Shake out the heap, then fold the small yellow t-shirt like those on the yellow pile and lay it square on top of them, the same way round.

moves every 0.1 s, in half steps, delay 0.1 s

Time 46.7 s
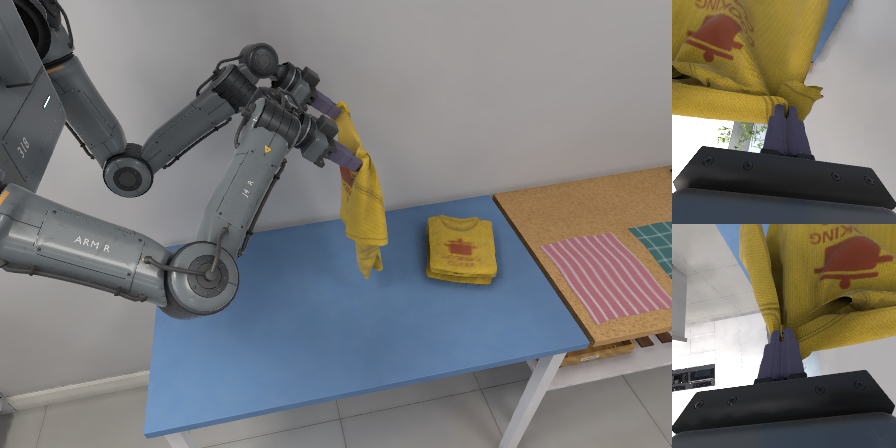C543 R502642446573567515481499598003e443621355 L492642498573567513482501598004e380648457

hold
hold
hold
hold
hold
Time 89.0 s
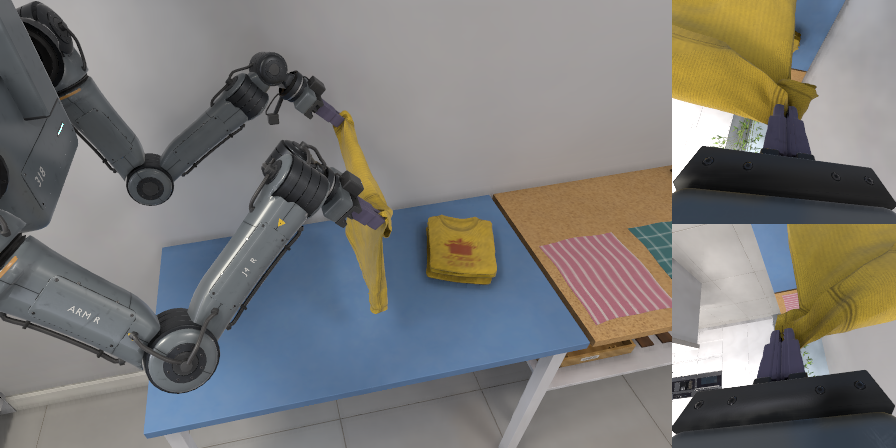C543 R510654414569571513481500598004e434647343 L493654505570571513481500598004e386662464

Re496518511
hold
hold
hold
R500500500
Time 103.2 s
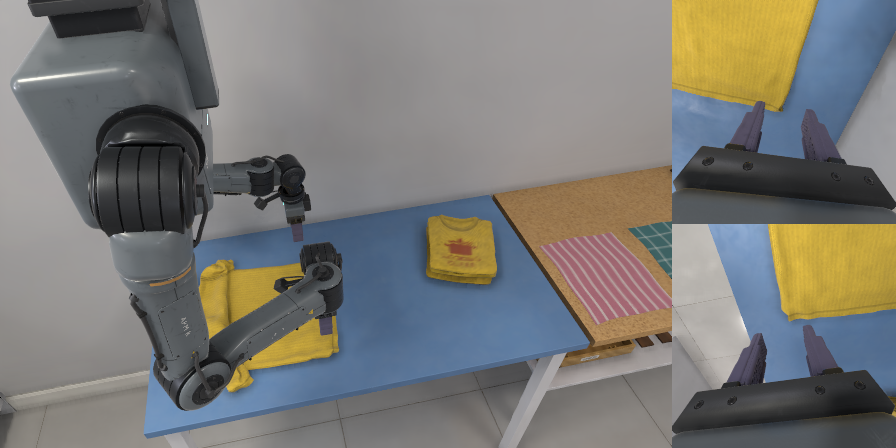C543 R480735416499600500482500598048e431669349 L460735494500600500482500598048e375660466

hold
hold
hold
hold
R503512503 L512512503
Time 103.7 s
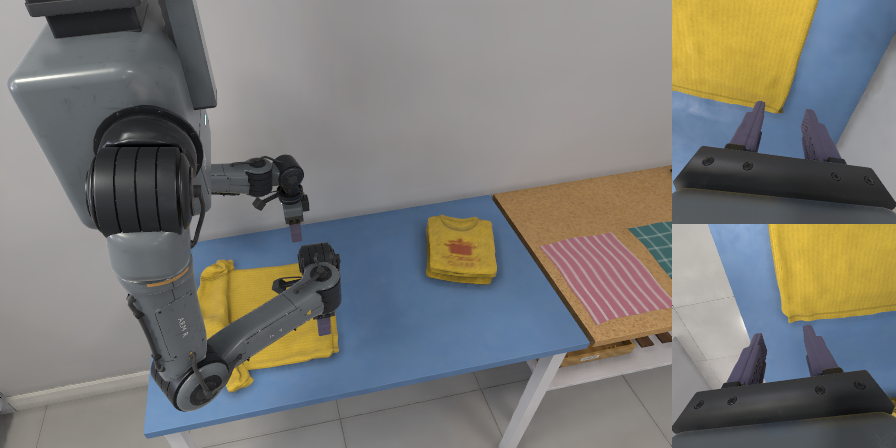C543 R479735416499600500482500598048e431669349 L459735493500600500482500598048e375660466

R506524507500500500497 L525526503500500500497
R510538508 L536538506
R509550510 L540550507
R510558508 L538556507
R510558506503500499497 L533558504
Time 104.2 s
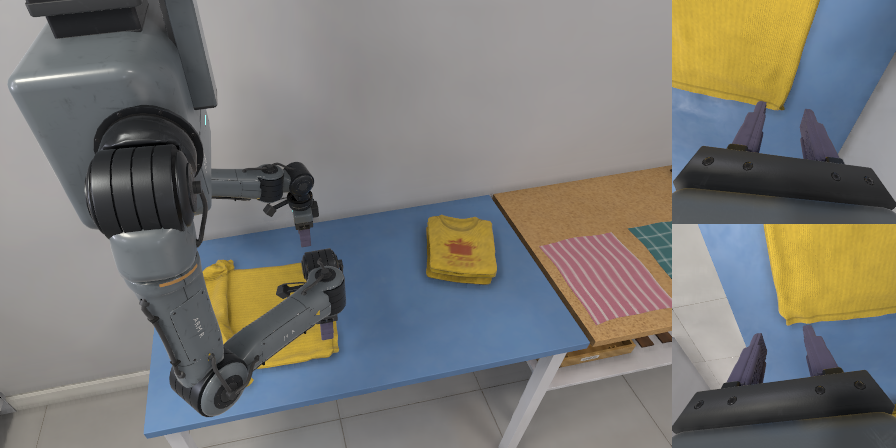C543 R481745418500600499482501598045e444669345 L467745495500600500482500598045e386665468

R506560507 L525560503
R505562504 L518562503
R505562504 L512564503500500500497
R503562503 L508562501
R501552503500500500497 L504550501
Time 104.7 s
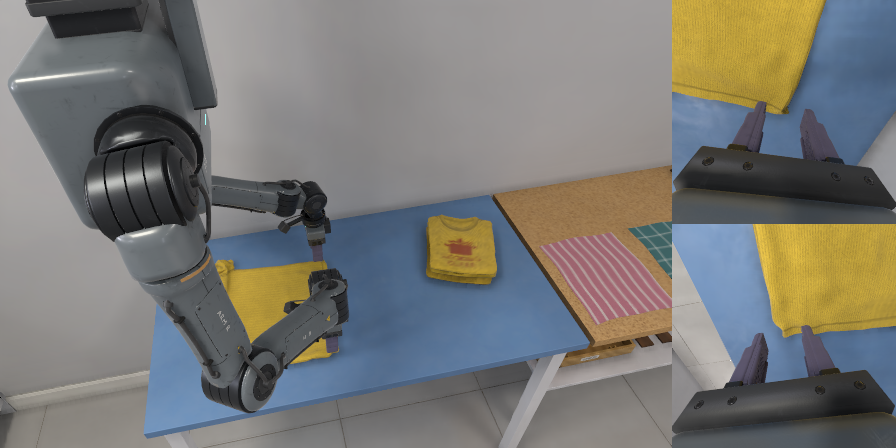C543 R483762419500600500482500598045e453667347 L473762496500600500482500598045e397668470

R500536500 L502536501
R500518500 L500520500
Re509498499
R500500500
hold
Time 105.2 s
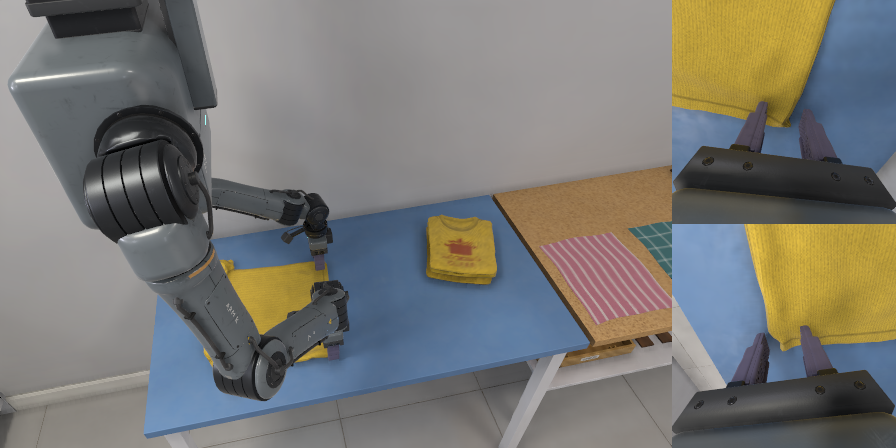C543 R483769419500600500482500598042e456667349 L473769496500600500482500598042e399668470

hold
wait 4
R500502500 L500502500
R500504500
R500506500
R500506500 L500502500
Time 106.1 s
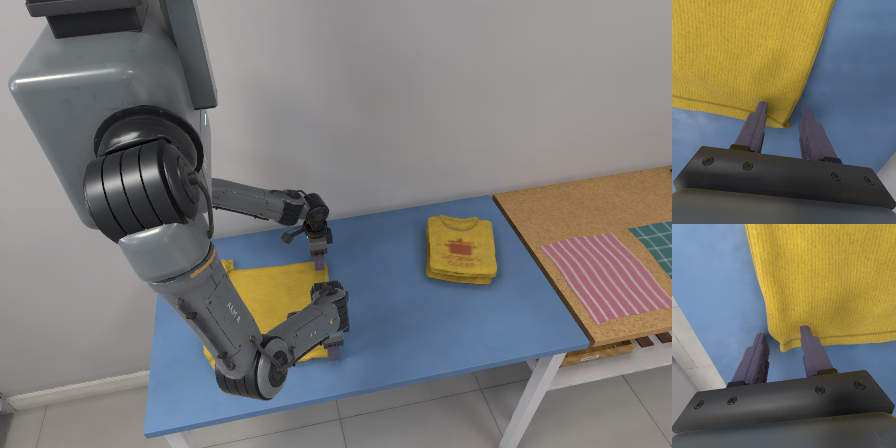C543 R483770419500600500482500598042e456667350 L473769496500600500482500598042e399668470

R500504500
R500504500 L500502500
R500506500
R500504500500500500494 L500500500500500500493
L500500500
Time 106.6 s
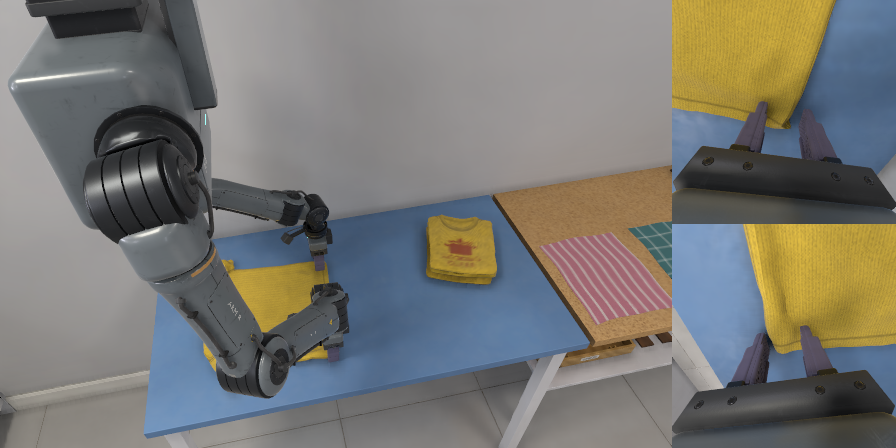C543 R483771419500600500482500598042e456667350 L473770496500600500482500598042e400668470

hold
hold
L500502500
R500502500
R500504500500500500492 L500502500500500500493
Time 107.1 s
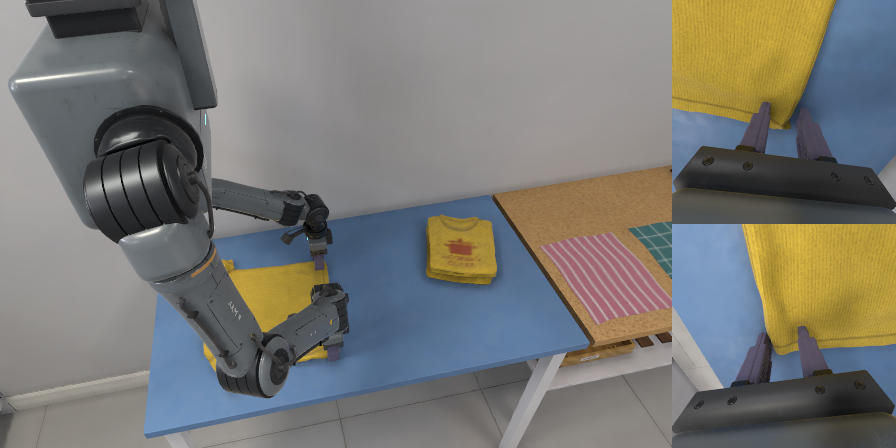C543 R483771419500600500482500598036e456667350 L473770496500600500482500598035e400668470

R500504500
R500504500
R500504500
R500504500500500500493 L502502501500500500493
hold
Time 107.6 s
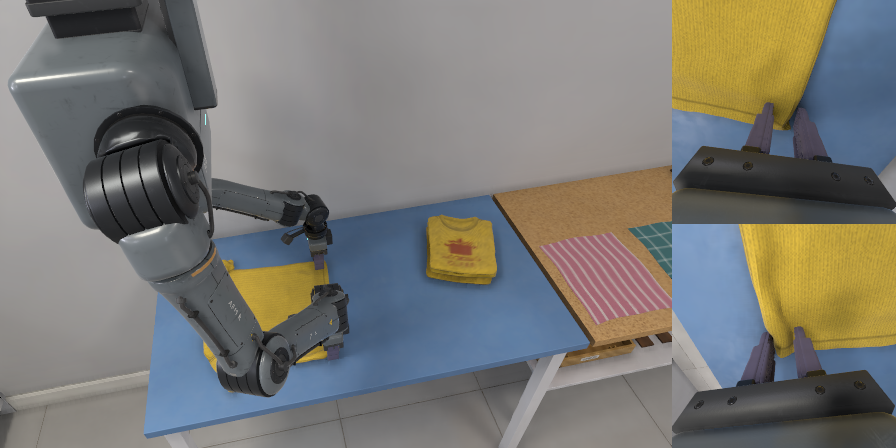C543 R483772419500600500481500598021e456667351 L473771496500600500482500598021e400668470

L500500500
hold
R501504498498500499493 L500502500500500500492
hold
L500502500
hold
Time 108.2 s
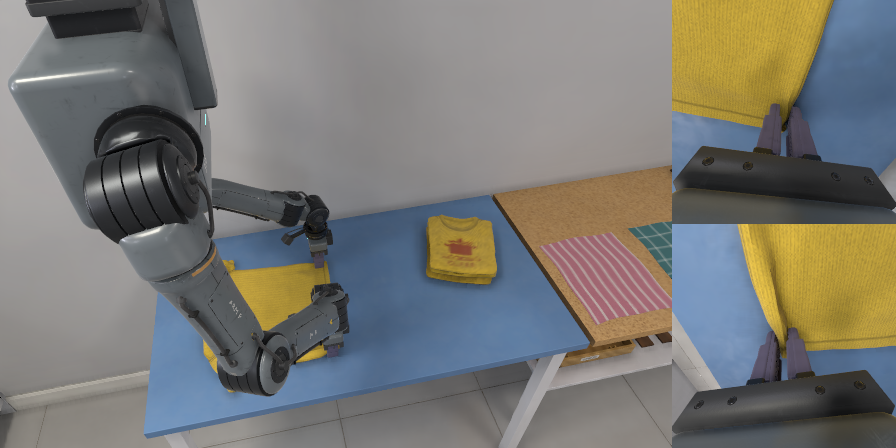C543 R483772420500600500481500598014e456667351 L473771496500600500482500598013e400668470

R500504496500500500495 L500502500500500500495
L500502500
R500506496
L500502500
R500506496498502499497
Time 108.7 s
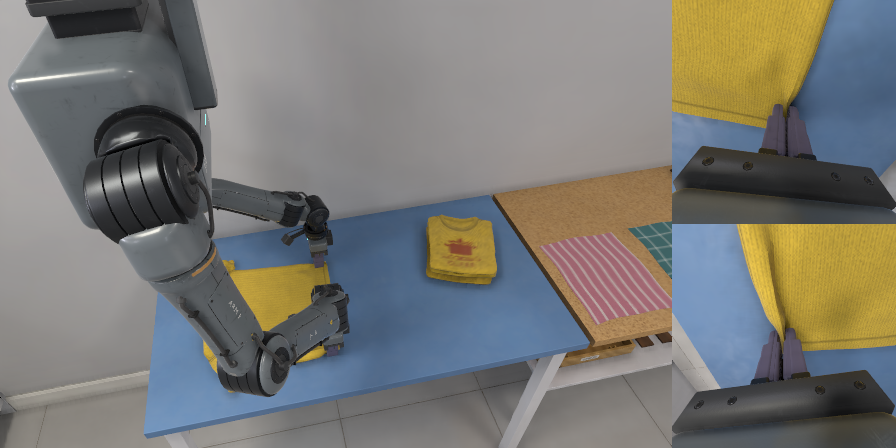C543 R483772420500600501481499598008e456667351 L473771496500600500482500598007e401669470

R499504497 L500502500
L498502499500500500495
hold
R500506496 L498504499
R500506496500500500490
hold
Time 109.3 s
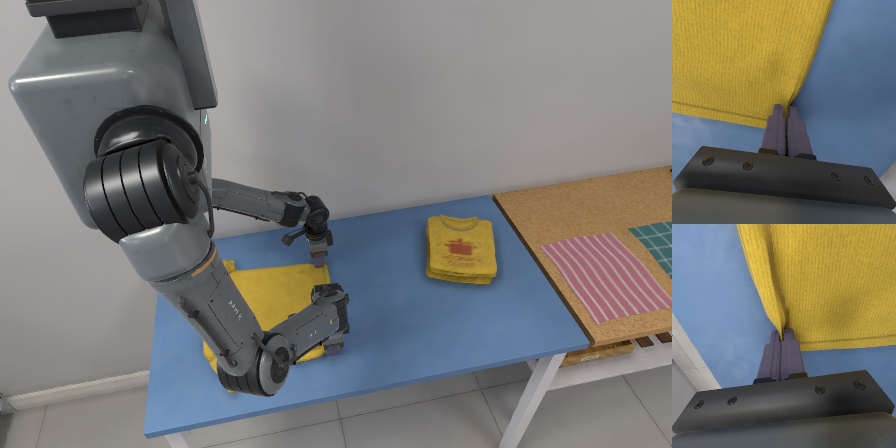C543 R483772420500600501482499598004e456667351 L473772496500600500482500598003e401669470

R500504496
hold
hold
R499506497
hold
L498504499
R500504496
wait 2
R505494498 L504496500
R511486500498498499500 L511488500
R522486504 L521486502
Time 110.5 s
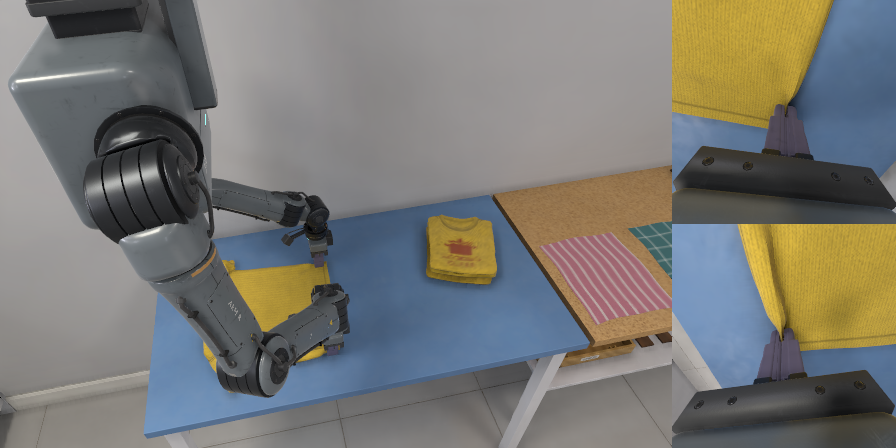C543 R484771419500600500482500598004e456667350 L474771496500600500482500598003e401669471

R530490506497500501500 L526490506
R534494507 L530494506
R535498510 L532498506
R536500508 L535500505
R538500507 L534500507
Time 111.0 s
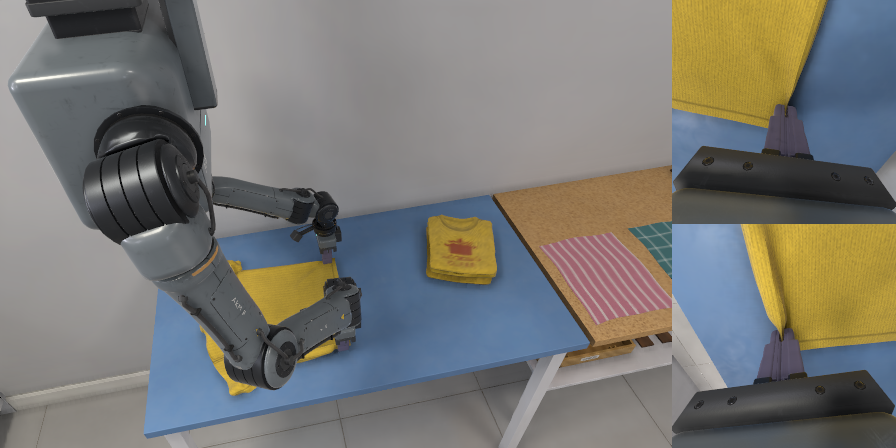C543 R492769421500600499481501598004e461666355 L481769498500600500482500598003e408670473

R540500507 L536500506
R542500508 L538500507
R544500509 L542500508
R546500510 L542500508
R546500510 L544500509
